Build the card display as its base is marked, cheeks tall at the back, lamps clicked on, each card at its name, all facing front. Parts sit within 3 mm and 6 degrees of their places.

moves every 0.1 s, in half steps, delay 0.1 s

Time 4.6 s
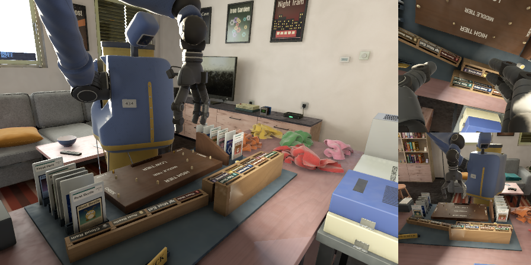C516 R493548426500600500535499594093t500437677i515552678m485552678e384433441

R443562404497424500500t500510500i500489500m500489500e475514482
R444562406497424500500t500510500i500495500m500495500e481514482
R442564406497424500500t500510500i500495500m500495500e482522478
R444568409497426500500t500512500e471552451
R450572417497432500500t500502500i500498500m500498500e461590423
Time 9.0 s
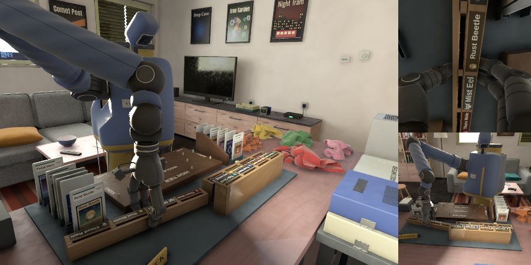C516 R471596388500600500438500579037t500470676i515530678m485530678e372468415

R501388504e494442531
R503370503e493438536
R502370506e493442536
R499378521e492442538
R496390542500498500500e486444537
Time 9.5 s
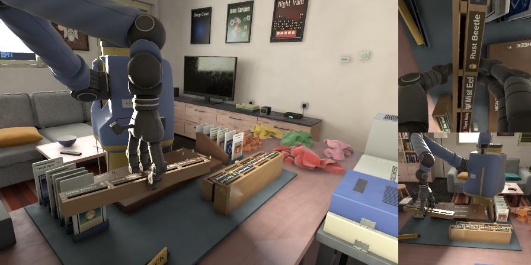C516 R471566390500600500438500579037t500471676i515530678m485530678e368452425

R493426578500494500500e478458530
R489464607501492502500e472476520
R486496622501492502500e474490509
R487510627501492502500e477496503
R488518628501492502500e482502499
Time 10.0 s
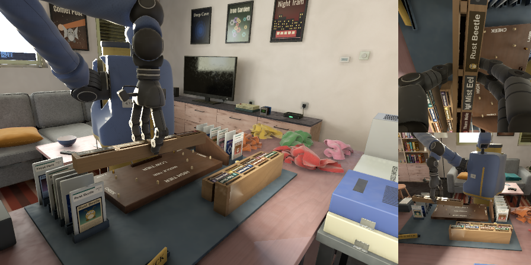C516 R468557416500600499434501575037t500471676i515530678m485530678e361444430

R488520628501492502500e487502500
R488520628503492500500e493502501
R488520628503492500500e499500498
R487522627502492499500e504500499
R487528624502492499500e519504498
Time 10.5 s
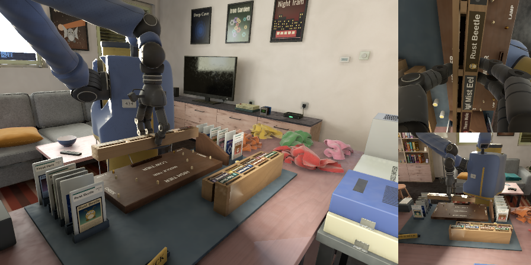C516 R464563448501600498429502570037t500471676i515530678m485530678e360443431

R488550613503492500500e533516486
R492572594503492500500e545530476
R496584562e548544467
R498584535e542550466
R499564514e529542472
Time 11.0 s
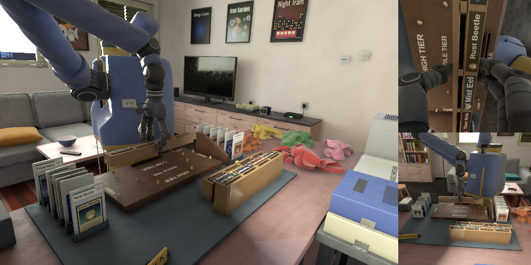C516 R462581468500600499425501566037t500471676i515530678m485530678e372449426

R498542507e515532480
R501518504
hold
hold
hold
hold
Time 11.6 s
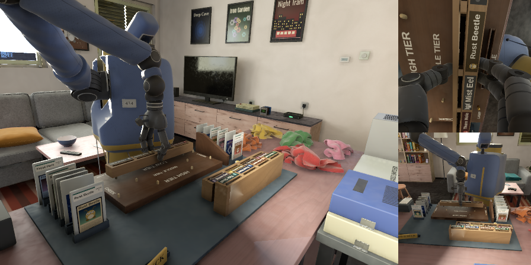C516 R462587469501600500425501566037t500471676i515530678m485530678e374453424

R500500500
R499506498
R499508498
R500508500
R501508502
R503508503
